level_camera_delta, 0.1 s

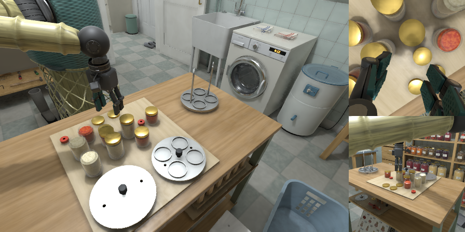R -223 428 545, 1 100 -1, -96 1 28, 61. Base. Camera 565, 2 65 76, 100 -3 0

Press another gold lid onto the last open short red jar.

R486514548501500500500 B500500500
